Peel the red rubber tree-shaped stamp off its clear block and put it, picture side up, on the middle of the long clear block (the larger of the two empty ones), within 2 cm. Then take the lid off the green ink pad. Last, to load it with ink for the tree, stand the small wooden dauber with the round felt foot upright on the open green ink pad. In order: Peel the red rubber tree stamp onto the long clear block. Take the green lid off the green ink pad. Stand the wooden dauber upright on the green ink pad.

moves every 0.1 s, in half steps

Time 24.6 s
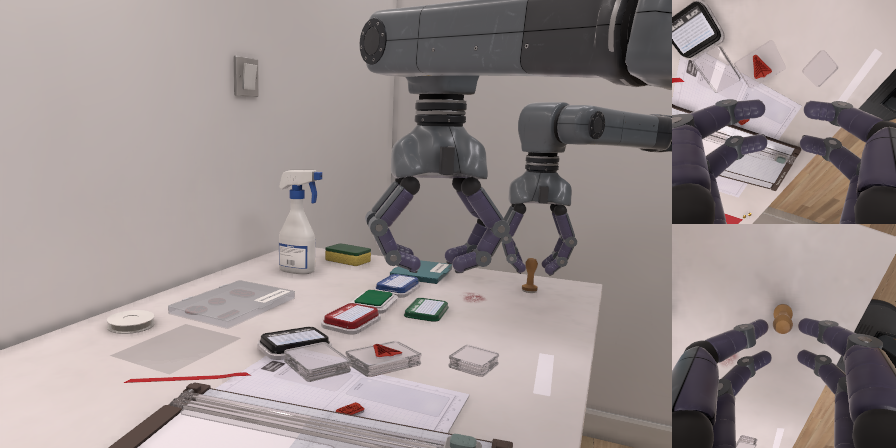C511 R596567517500600500598500480036t522472676i522527676m478527676r478473676e697506558 L530546420500600500600500503039t522529656i522471656m478471656r478529656e579488326

R500500500
Rt500507499i500492499m500494500r500506500
Rt500512499i500488499m500489500r500511500
Rt500502499i500498499m500499500r500501500
Rt500504499i500494498m500495498r500506498
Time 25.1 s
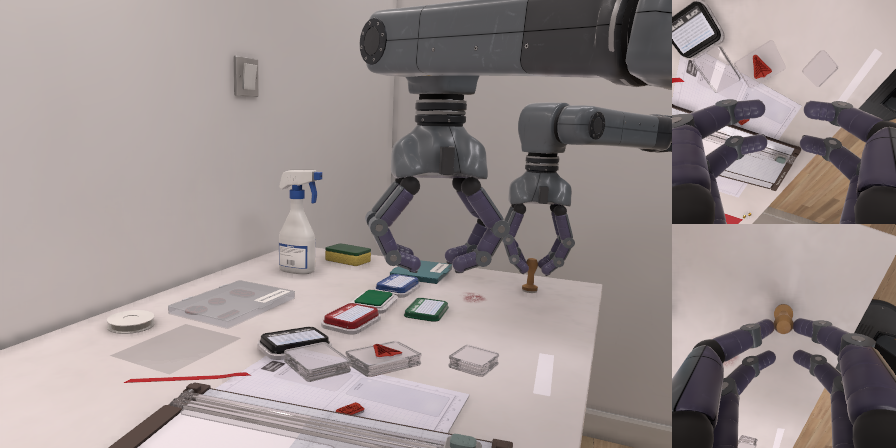C511 R596567517500600500598500480022t522480676i522521676m478520676r478480676e697506558 L530546420500600500600500503039t522529656i522471656m478471656r478529656e579488326

Rt500504499i500492498m500494498r500506498
Rt500506499i500492498
hold
Rt500506498i500493498m500497499r500503499
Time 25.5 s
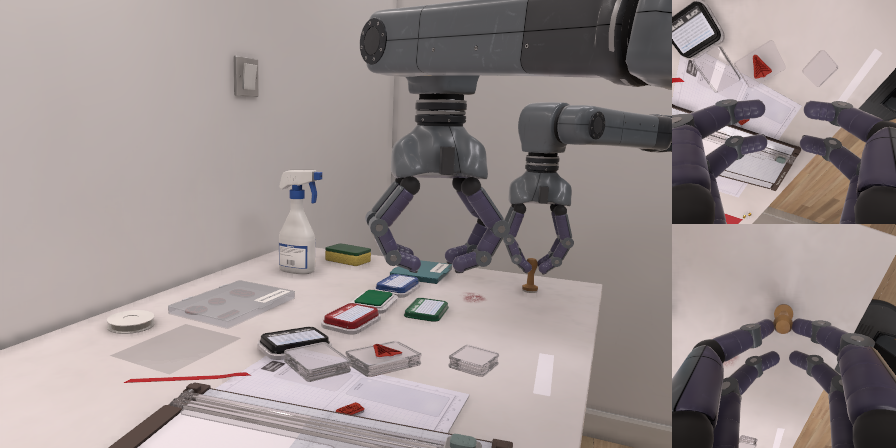C511 R596567517500600500598500480020t522480676i522519675m478516674r478485674e697506558 L530546420500600500600500503039t522529656i522471656m478471656r478529656e579488326

hold
Rm500499500
hold
R500496500
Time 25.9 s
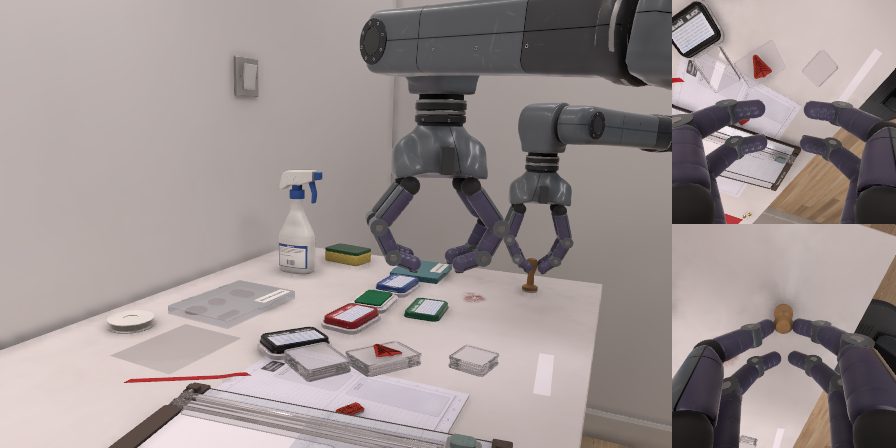C511 R596567517500600500598500480019t522481676i522519675m478514674r478487673e697506558 L530546420500600500600500503039t522529656i522471656m478471656r478529656e579488326

R500484500e500488500 Le500500500
R496464499
R482442494
R460440486
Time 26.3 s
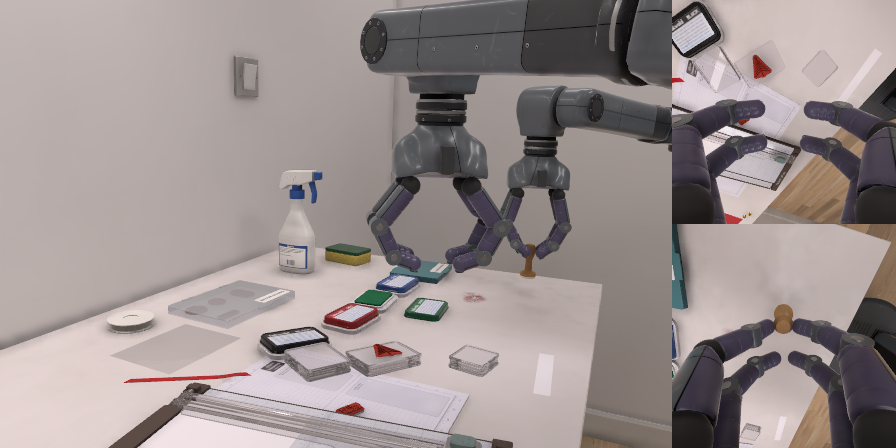C511 R595559516500600500598500480019t522481676i522519675m478514674r478487673e694503558 L530546420500600500600500503039t522529656i522471656m478471656r478529656e579488326

R428462479
R404486473
R395498468e398492465 Le500500500
R395500468e403490459
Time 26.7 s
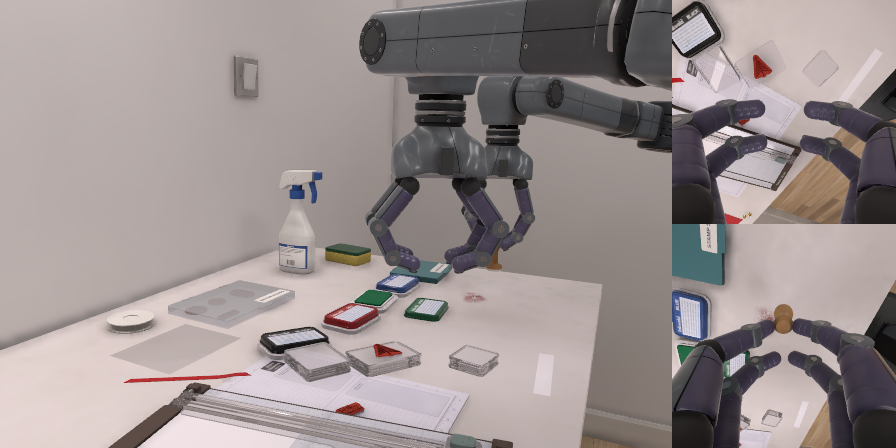C511 R573554510501600500598499480019t522481676i522519675m478514674r478487673e675502552 L530546420500600500600500503039t522529656i522471656m478471656r478529656e579488326

R395498468
R398500468
R395502468
R395502468
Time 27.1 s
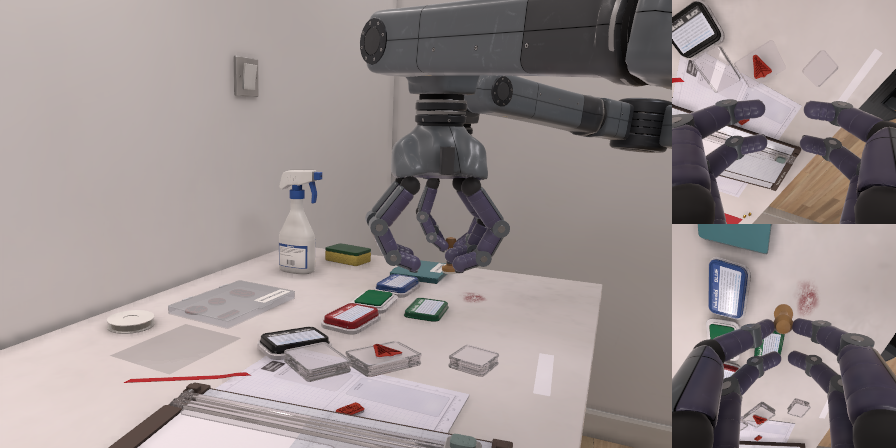C511 R550554503501600500598499480019t522481676i522519675m478514674r478487673e654501540 L530546420500600500600500503039t522529656i522471656m478471656r478529656e579488326

R395502468
R399500469e422488415
R407500473e430486412
R415500476
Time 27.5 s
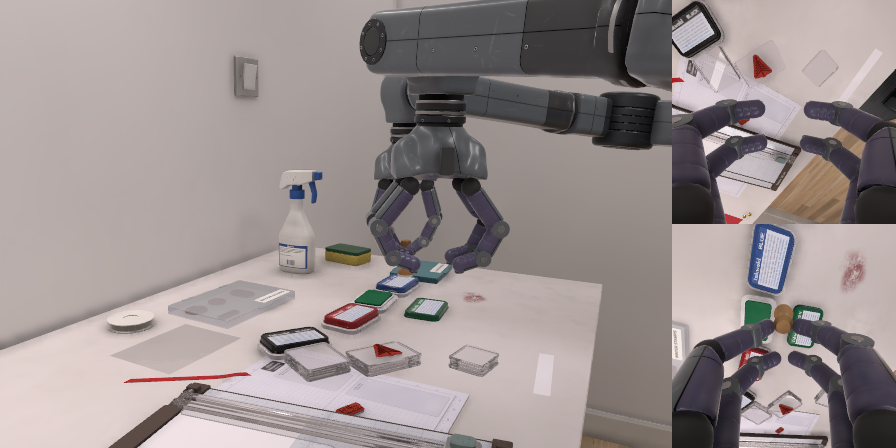C511 R529554496501600500598499480019t522481675i522519675m478514674r478487673e636499521 L530546420500600500600500503039t522529656i522471656m478471656r478529656e579488326

R425510479
R435518482
R456524488
R480526497
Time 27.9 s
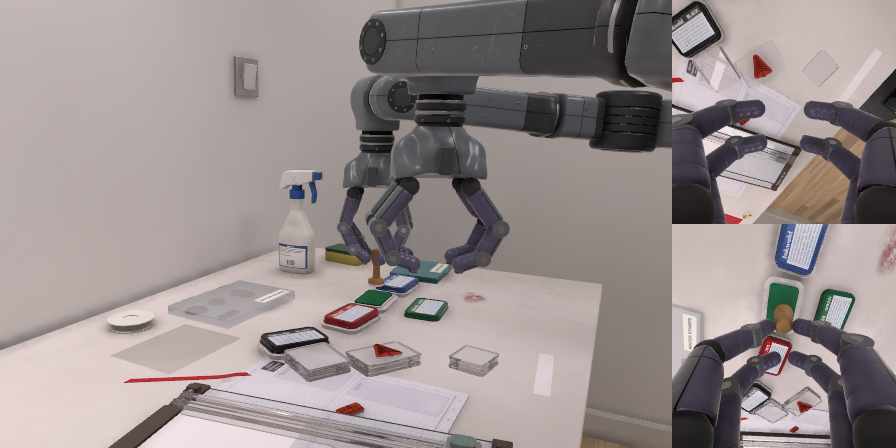C511 R517558492501600500598499480019t522481675i522519675m478514674r478487673e625499500 L530546420500600500600500503039t522529656i522471656m478471656r478529656e579488326

R495518503
hold
R499500502
hold
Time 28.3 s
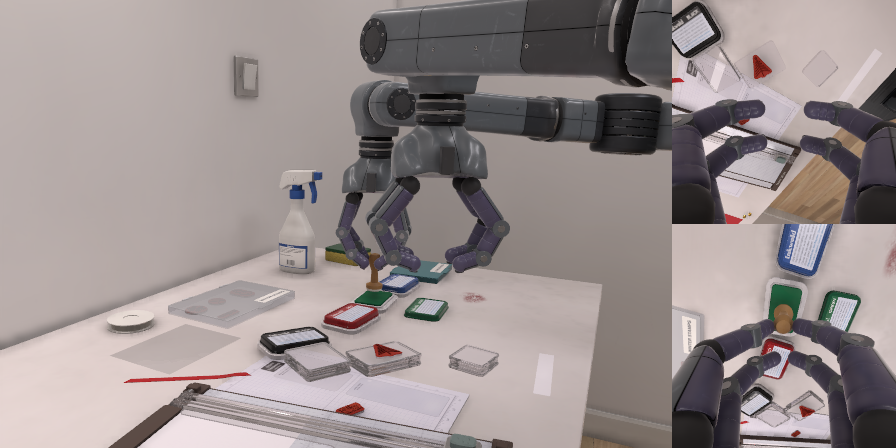C511 R517560493500600500598500480019t522481675i522519675m478514674r478487673e625500500 L530546420500600500600500503039t522529656i522471656m478471656r478529656e579488326

hold
R500502500
R500508500
R500512500
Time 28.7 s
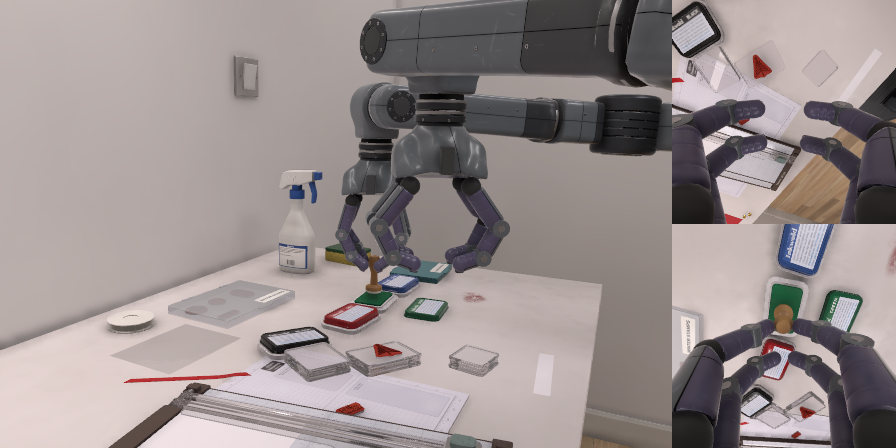C511 R517561493500600500598500480019t522481675i522519675m478514674r478487673e625501500 L530546420500600500600500503039t522529656i522471656m478471656r478529656e579488326

R500512500
R502510501
R502508501
hold
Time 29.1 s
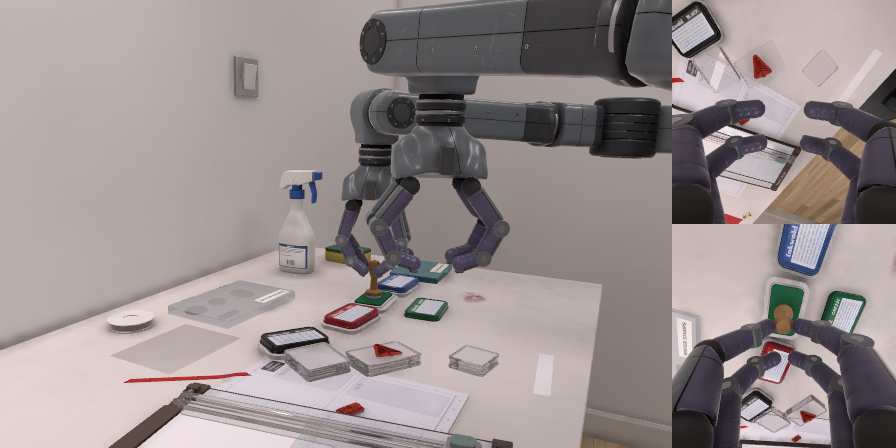C511 R517563493500600500598500480019t522481675i522519675m478514674r478487673e625502500 L530546420500600500600500503039t522529656i522471656m478471656r478529656e579488326

hold
Rt500504499
Rt500502499i500496499
Rt500499500i500501500
Rt500499500i500502500m500502500r500498500
Rt500497500i500503500m500503500r500497500
Rt500496500i500504500m500505500r500495500
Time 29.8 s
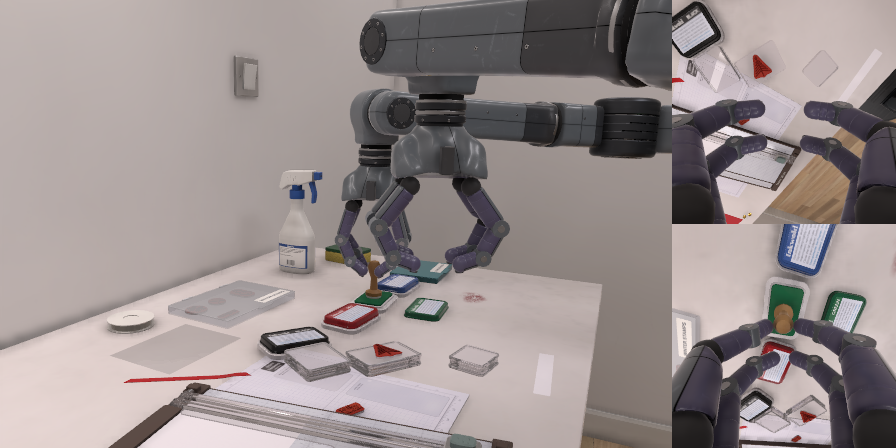C511 R517563493500600500598500480025t522478676i522522676m478516674r478485673e625502500 L530546420500600500600500503039t522529656i522471656m478471656r478529656e579488326

Rt500496500i500504500m500507501r500493501
Rm500508502r500492502
hold
R500490500t500492500i500509500m500512501r500488502
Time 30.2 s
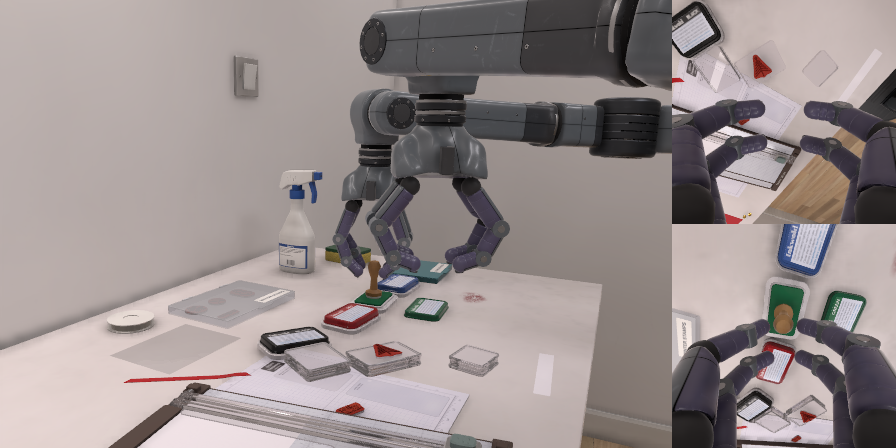C511 R517563493500600500598500480031t522474676i522525676m478524675r478477675e625502500 L530546420500600500600500503039t522529656i522471656m478471656r478529656e579488326

R500476500t500491500i500510500m500511501r500488501
R506448499
R514418498e509460517
R530406498m500502500e519454540
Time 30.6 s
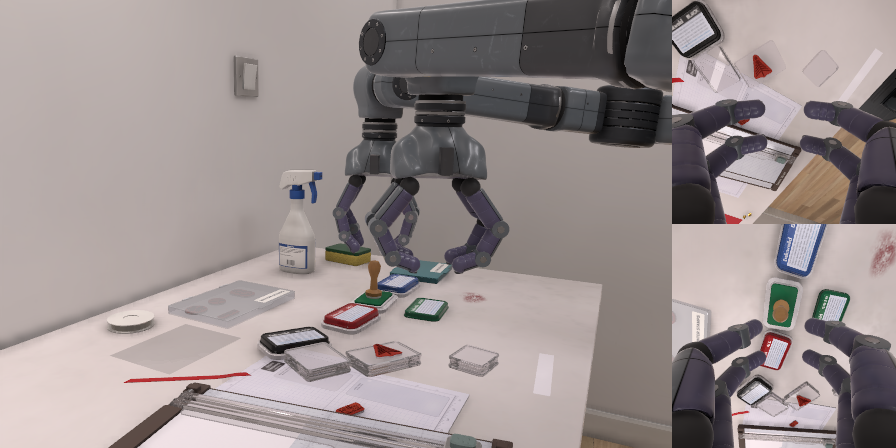C511 R519550493500600501598501480049t522466676i522534676m478533676r478466676e626497502 L530546420500600500600500503039t522529656i522471656m478471656r478529656e579488326

R549414496
R552432495
R544454496
R525474497
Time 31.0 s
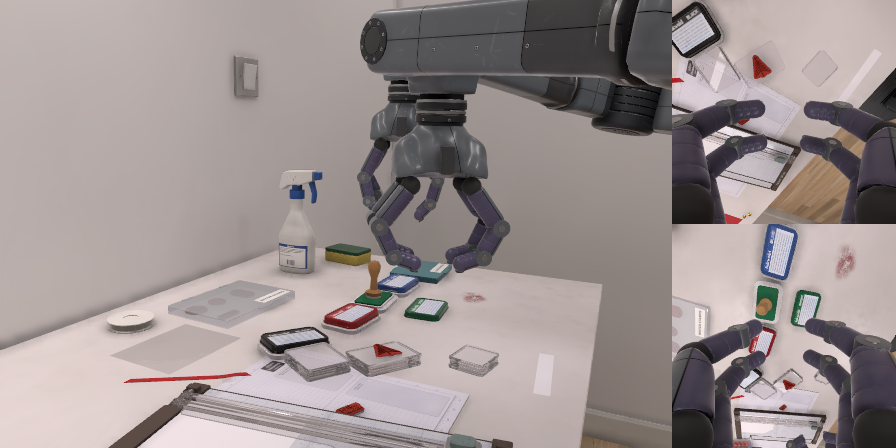C511 R529537492499600501598501480050t522466676i522535676m478534676r478466676e632491514 L530546420500600500600500503039t522529656i522471656m478471656r478529656e579488326

R511490499
hold
R500500500
hold
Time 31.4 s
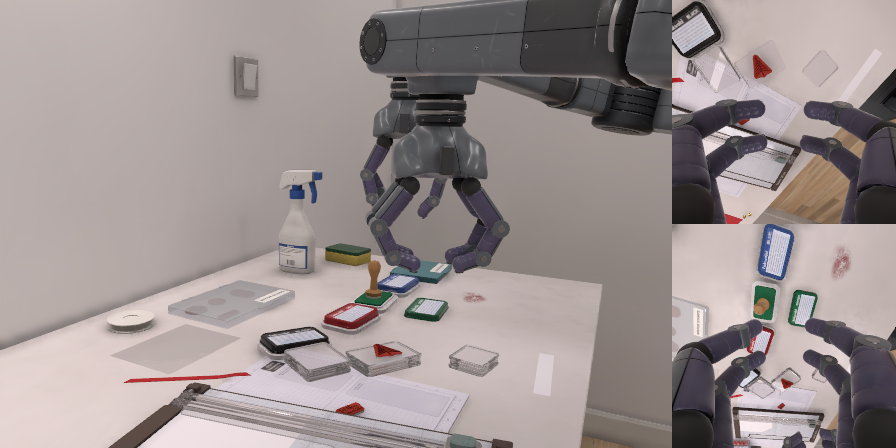C511 R529536491500600500598500480050t522466676i522535676m478534676r478466676e633491515 L530546420500600500600500503039t522529656i522471656m478471656r478529656e579488326

hold
hold
hold
hold
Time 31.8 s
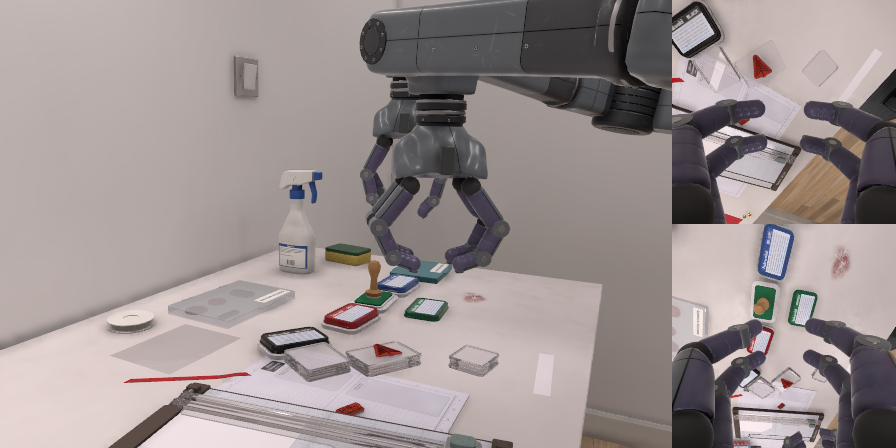C511 R529536491500600500598500480050t522466676i522535676m478534676r478466676e633491515 L530546420500600500600500503039t522529656i522471656m478471656r478529656e579488326

hold
hold
hold
hold
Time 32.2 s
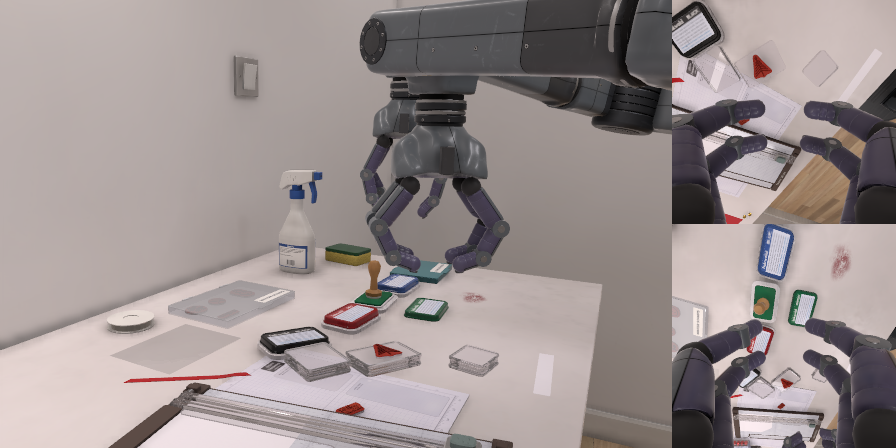C511 R529536491500600500598500480050t522466676i522535676m478534676r478466676e633491515 L530546420500600500600500503039t522529656i522471656m478471656r478529656e579488326

done
